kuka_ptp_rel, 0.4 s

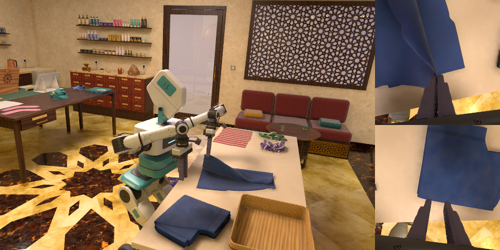R joints 131 57 -105 98 -68 102 -143, 439 -309 192, 9 0 -100, 9 -100 1, 26. L joints 122 39 -92 114 118 -81 96, 377 70 165, 9 -25 -96, 33 -91 27, 3. Torso joints 215. Base. Camera 1102 -1353 857, -51 81 -30, 84 54 5

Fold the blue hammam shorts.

R: PTP_REL {A1 0.04, A2 -0.06, A3 0.02, A4 0.04, A5 0.03, A6 0.03, A7 0.10}
L: PTP_REL {A1 0.26, A2 -10.93, A3 -2.40, A4 -8.03, A5 1.02, A6 -6.09, A7 1.28}
L: GRIP(4.4)
